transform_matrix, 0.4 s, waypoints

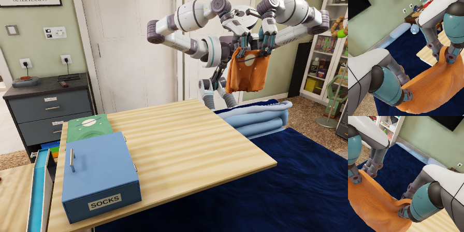R 705 -278 1181, 4 9 -99, 98 20 6, 3, tips 23 40 155, 31 63 155, 7 64 156. L 698 -143 1177, 3 -9 -100, -98 21 -5, 2, tips 21 -43 154, 31 -66 155, 6 -65 155. Base. Camera 1682 -865 1407, -86 21 -46, 25 97 -2
right matrix: -0.206 0.978 0.043 0.705 0.975 0.202 0.094 -0.278 0.083 0.061 -0.995 1.181; gripper: 0.003; thumb: 0.023 0.040 0.155; index: 0.031 0.063 0.155; middle: 0.007 0.064 0.156
left matrix: -0.214 -0.977 0.028 0.698 -0.974 0.210 -0.089 -0.143 0.081 -0.046 -0.996 1.177; gripper: 0.002; thumb: 0.021 -0.043 0.154; index: 0.031 -0.066 0.155; middle: 0.006 -0.065 0.155
base: 0.000 0.000 0.000

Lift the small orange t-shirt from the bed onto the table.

right matrix: -0.208 0.977 0.043 0.705 0.975 0.204 0.093 -0.279 0.082 0.061 -0.995 1.180; gripper: 0.000; thumb: 0.024 0.077 0.141; index: 0.028 0.043 0.146; middle: 0.007 0.053 0.150
left matrix: -0.213 -0.977 0.027 0.698 -0.974 0.210 -0.088 -0.144 0.081 -0.045 -0.996 1.177; gripper: 0.000; thumb: 0.025 -0.077 0.141; index: 0.029 -0.046 0.146; middle: 0.006 -0.053 0.150
base: -0.005 -0.057 0.006
